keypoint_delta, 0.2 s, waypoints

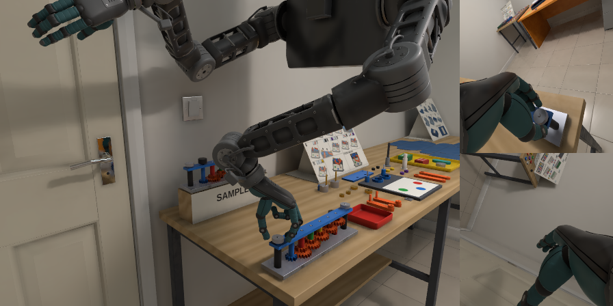R -322 -84 663, -87 44 21, -16 15 -97, 96, tips 15 -12 123, 21 106 124, 4 106 125, -13 107 122. L 103 356 674, -1 100 1, -100 -1 5, 34, tips 15 -22 124, 24 -71 126, 6 -71 125, -10 -40 66. Base. Camera 451, 0 23 97, 100 2 0

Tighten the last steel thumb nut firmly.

R499499500503503499502502499 L500500500500500473500500524t500500500i500500500m500500500r500500500 B500500500
